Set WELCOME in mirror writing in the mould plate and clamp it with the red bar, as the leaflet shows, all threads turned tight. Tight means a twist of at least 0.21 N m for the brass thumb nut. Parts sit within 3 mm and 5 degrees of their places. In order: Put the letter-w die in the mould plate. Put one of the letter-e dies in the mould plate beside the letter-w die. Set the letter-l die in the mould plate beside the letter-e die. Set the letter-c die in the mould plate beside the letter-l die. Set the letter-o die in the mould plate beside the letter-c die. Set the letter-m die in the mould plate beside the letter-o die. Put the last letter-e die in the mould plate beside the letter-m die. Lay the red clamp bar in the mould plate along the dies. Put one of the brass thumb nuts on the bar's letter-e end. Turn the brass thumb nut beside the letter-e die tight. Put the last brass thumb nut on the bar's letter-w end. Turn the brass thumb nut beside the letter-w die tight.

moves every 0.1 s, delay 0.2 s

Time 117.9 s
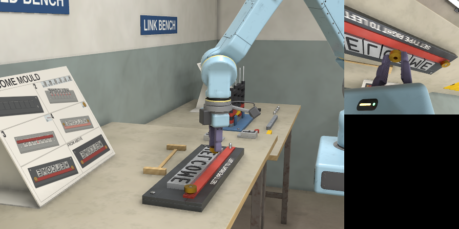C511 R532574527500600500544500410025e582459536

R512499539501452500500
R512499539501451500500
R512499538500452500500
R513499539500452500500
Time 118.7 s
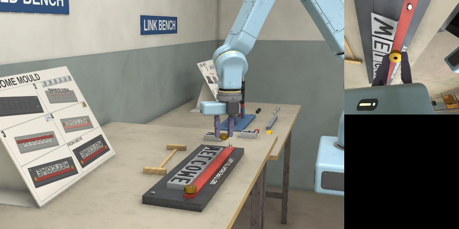C511 R542574559500600500596500528025e584453566

R510505533500459499500e505502531
R508507526500467499500
R505508517500478500500
R502508508500491500500
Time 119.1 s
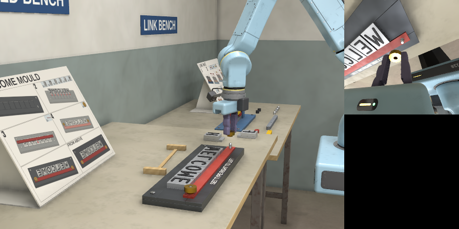C511 R547575574500600500559500581025e587453580

R501506501500497500500
R500503499
hold
hold
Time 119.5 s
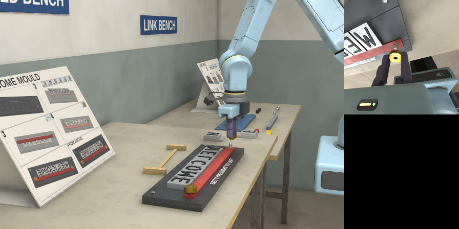C511 R548578577500600500547500588025e586455585

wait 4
R500501501
R498501501
R497502501
R498503501
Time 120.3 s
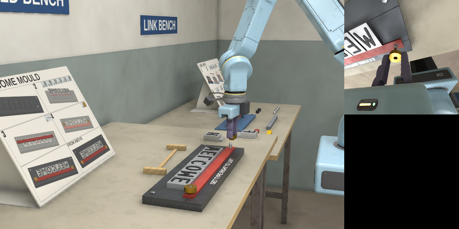C511 R548578577500600500547500588025e586455585

R499503501
R499503500
R500504500
R500505500
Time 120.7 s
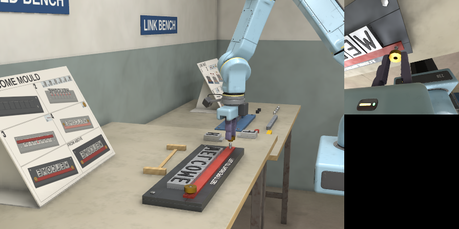C511 R547580578500600500547500588025e585456585

R500505500
R500506500
R500506500
R500506500
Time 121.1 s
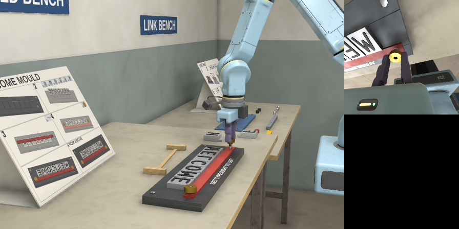C511 R547582578500600500547500588025e583457585

R500505500
hold
R500500500
hold
hold
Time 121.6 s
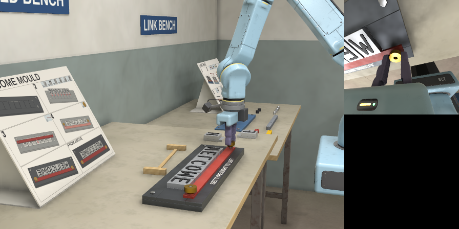C511 R547584578500600500547500588025e581459585

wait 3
R501500500500512500500
R502500499500526500500
R503500497500540500500
R503500496500551500500
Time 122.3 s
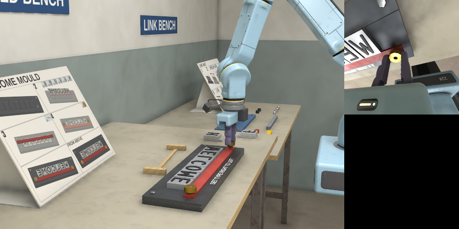C511 R548584577500600500552500585025e581458584

R502500495500557500500
R501500494500556500500
R500500494500555500500
R499500494500557501500
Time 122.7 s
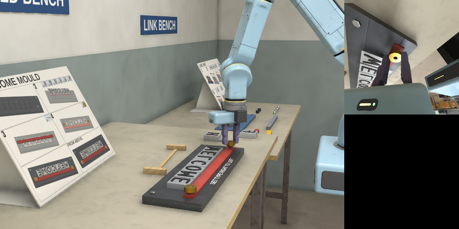C511 R549584576500600500596500529025e580457577

R497500494500556500500e497500475
R496500495500556500500
R495500495500558500500
R494500496500557500500
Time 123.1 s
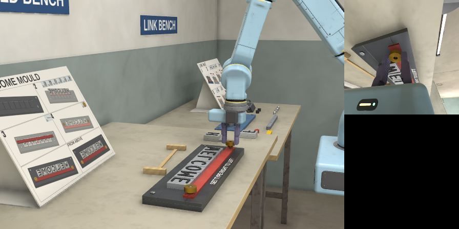C511 R548584573500600500580500440025e579457565

R494500498500556500500
R494500499500555500500
R493500500500556500500
R494500501500557500500
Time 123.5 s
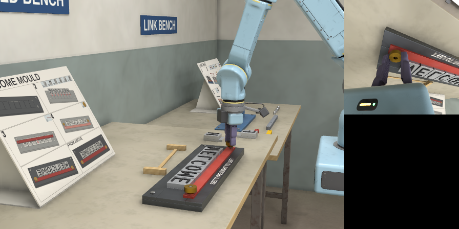C511 R547584572500600500517500401025e577458558

R494500502500556500500e494508475
R495500503500556501500e494509475
R496500504500556501500e494510476
R497500505499556500500e494511477
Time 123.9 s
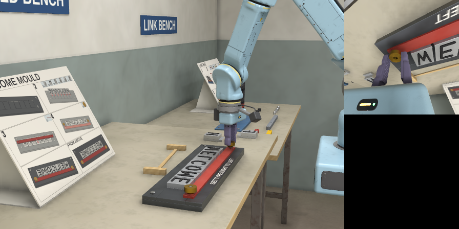C511 R544584573500600500429501430025e574462546

R498500505499557500500
R500500505499556500500
R501500505500557500500
R502500504500556500500
